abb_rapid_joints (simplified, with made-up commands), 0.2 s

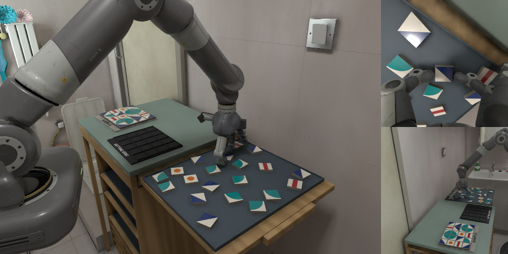R joints -16 44 10 91 -22 51 -33, 619 243 840, 2 2 -100, 66 75 3, 41, tips 0 -33 158, 30 125 157, 0 31 160, -30 125 157. Torso joints 725. Base. Camera 285 -550 1341, 23 88 -41, 96 -27 -3
MoveAbsJ [-16.3,43.8,9.5,91.3,-21.9,51.3,-33.3], v10, fine, tool0;
g_MoveTo 40.9;
Set_thumb [0.0,-33.2,158.0];
Set_index [30.3,124.7,156.8];
Set_middle [0.0,31.0,159.9];
Set_ring [-30.3,124.6,156.9];
Set_torso [725.4];
Set_base [0.0,0.0,0.0];

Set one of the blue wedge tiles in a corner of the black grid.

MoveAbsJ [-16.3,44.2,9.5,91.4,-21.9,50.7,-33.0], v30, fine, tool0;
g_MoveTo 41.1;
Set_thumb [0.0,-33.1,158.2];
Set_index [30.3,124.7,156.7];
Set_middle [0.0,31.3,160.1];
Set_ring [-30.3,124.7,156.8];
Set_base [0.1,0.0,0.0];
